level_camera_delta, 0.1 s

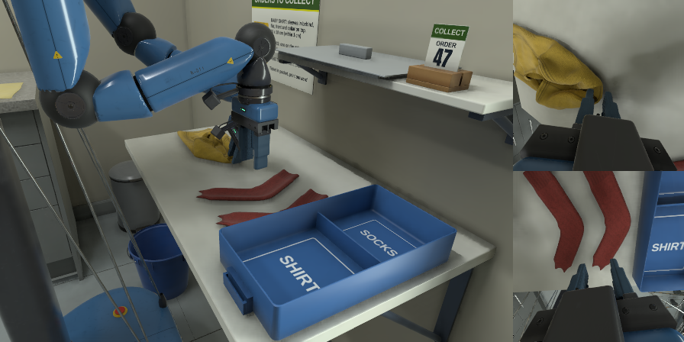R -3 300 674, 0 100 0, 57 0 -82, 41. L -56 409 935, -24 89 40, 44 46 -77, 18. Base. Camera 1257, 1 44 90, 100 -1 0

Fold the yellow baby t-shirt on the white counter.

R500500500 L503496494497500498504 B500500500
